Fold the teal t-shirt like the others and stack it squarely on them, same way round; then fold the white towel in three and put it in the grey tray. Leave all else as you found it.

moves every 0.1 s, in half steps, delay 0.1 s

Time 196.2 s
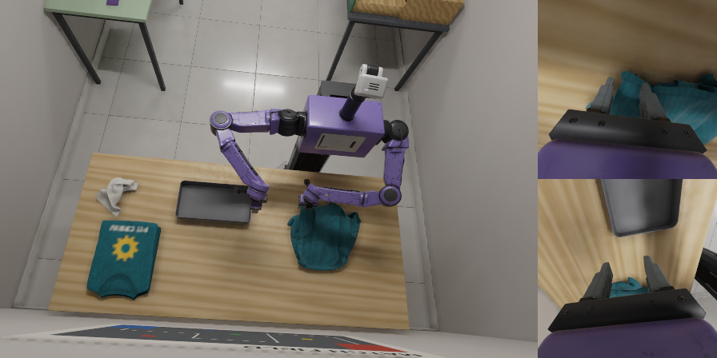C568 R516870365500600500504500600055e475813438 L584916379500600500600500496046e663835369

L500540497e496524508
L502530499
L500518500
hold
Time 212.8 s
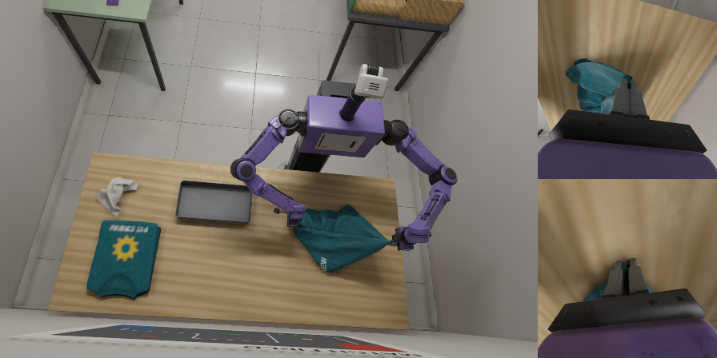C568 R565925360500600500504500600012e500826391 L672859321500600500497500400005e721821388

hold
hold
hold
R500500500500500500497
R499494498500500500490
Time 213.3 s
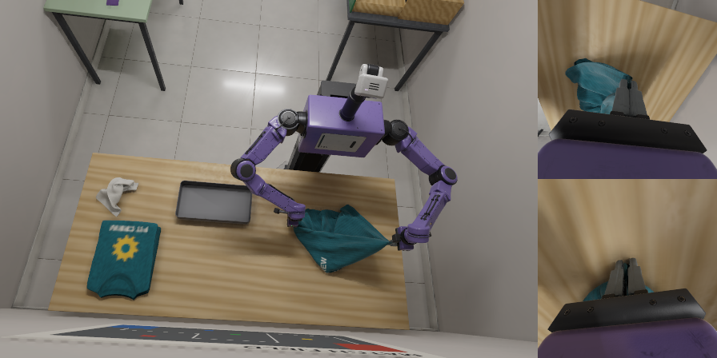C568 R565925360500600500504500600010e500826391 L672859321500600500497500400005e721821388

R498482497 L502496499
R495464494497500500500 L503492498499502498500
R496444491 L506486495497502500500
R492426486496500501500e478462514 L509482496
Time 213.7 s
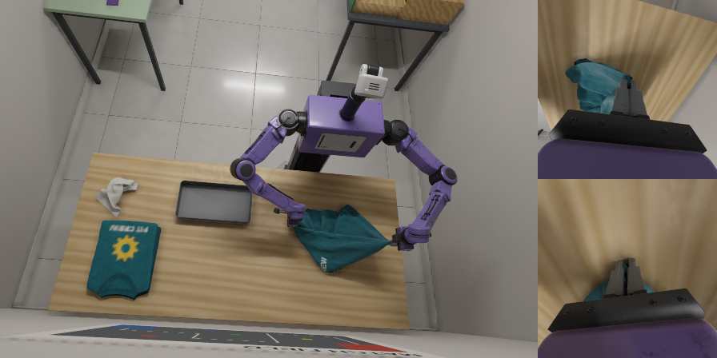C568 R564923359500600500504500600009e499825391 L672859321500600500497500400005e721820388

R491410481496500501500e479460515 L512478493496500501500
R489400478496500501500 L514476492494500499500
R491392477496500501500 L513472491493500500500e501498502
R490392475496500501500 L513470491493500500500
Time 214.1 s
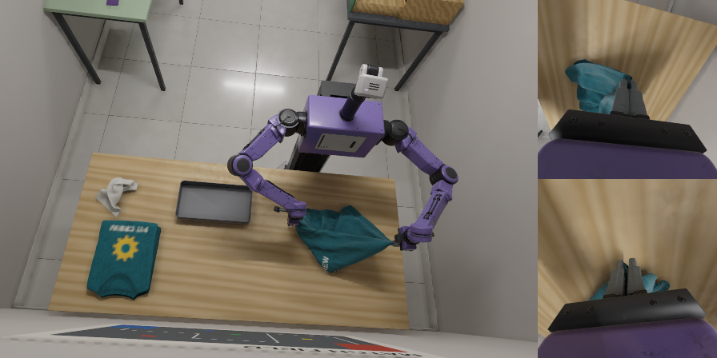C568 R563910357500600497504503600009e496819393 L673856320500600498496498400005e722819388

R490392473493500500500e486452518 L513470491493500500500
R489392471493500500500e485456521 L515468489493500500500
R489394471491500501500e485462521 L515466489490500500500e505490504
R489392468491500501500e487460519 L513464488490500500500
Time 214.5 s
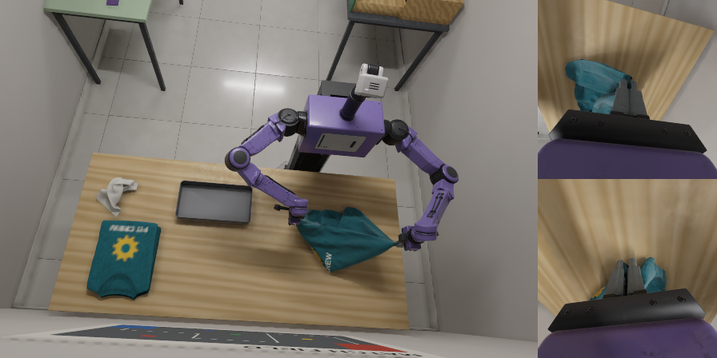C568 R561893353500600493504507600009e493811396 L676852319500600494496494400005e722820388

R489392468490500500500e490462517 L513464488487500499500
R489394468490500500500 L513464488488500501500
R490394465490500500500 L513462488488500501500
R490394465488500501500 L515460487490500500500
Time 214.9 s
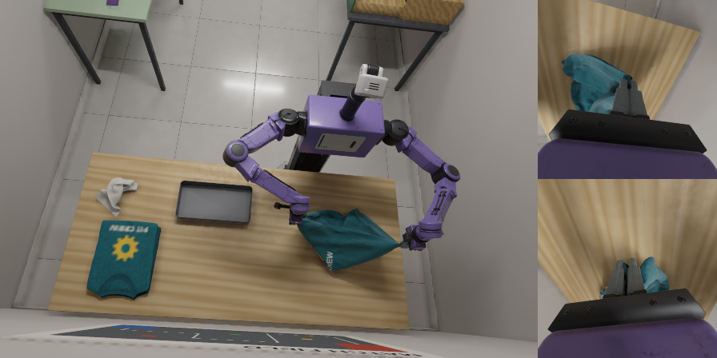C568 R560877348500599488504512599009e491805400 L678846317500599488496488401005e723817389

R490392463488500501500 L515458487490500500500
R488392464488500501500e501468512 L515456487488500501500
R489392461488500501500 L514454485487500499500
R489394461490500500500 L512454486487500499500
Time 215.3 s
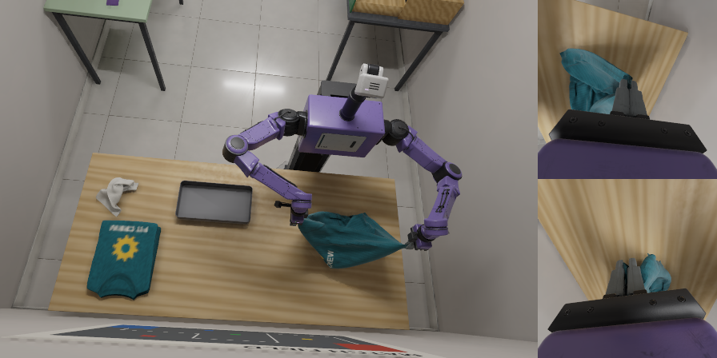C568 R558860342499598482504518598009e491798402 L680840315499599483496483402005e724815390

R491394460488500501500 L511452485487500499500
R491396460488500501500 L511450485488500501500
R492396459486500501500 L511448482486500501500e496492495
R493394456483500500500e511472502 L511444482483500500500
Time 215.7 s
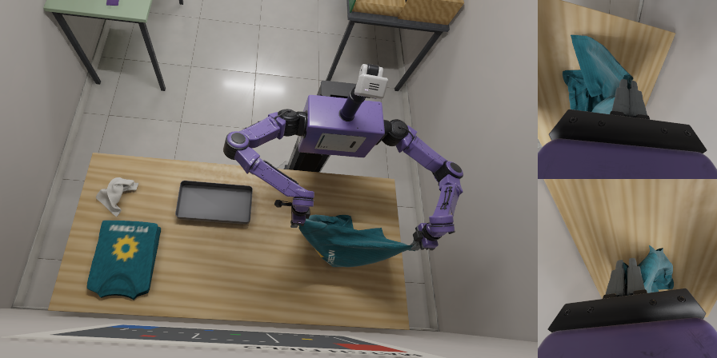C568 R556844336499597477504523597009e492793403 L682833312499597476496476403005e724813390

R491394454478500501500 L510444480480500500500
R493396453476500500500 L510440476478500501500
R493396450476500500500 L508436474476500500500
R495396449476500500500 L507432472476500500500
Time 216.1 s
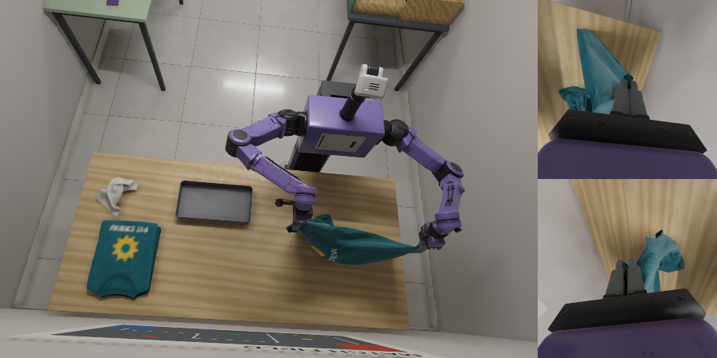C568 R555828329499595467504533594009e494788403 L683824309499594467496467406005e723813389

R494396448476500500500e518476494 L507430472476500500500
R494396448476500500500e520478493 L508426470476500500500
R493396446474500502500e521480492 L506424468476500500500e494478495
R494396445474500502500e525476490 L505420466476500500500e492474496
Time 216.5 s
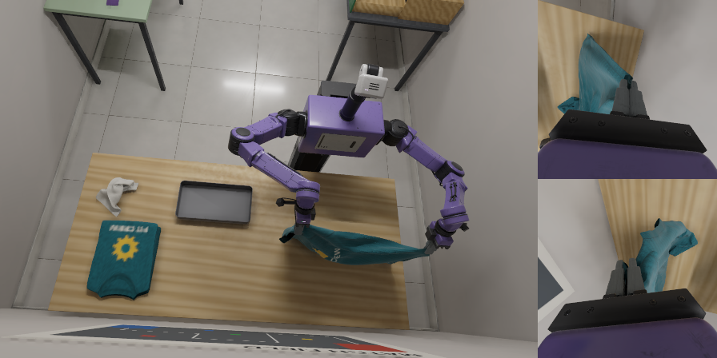C568 R554812321498590456503544590009e497784402 L685814305498590456496456410005e722810389

R495396446474500502500e526476488 L505418466474500502500
R497396445476500500500e529476489 L506416468474500502500
R495394446474500499500e531476488 L505416466474500502500
R495394446473500500500e533478488 L505414466476500500500e487468492
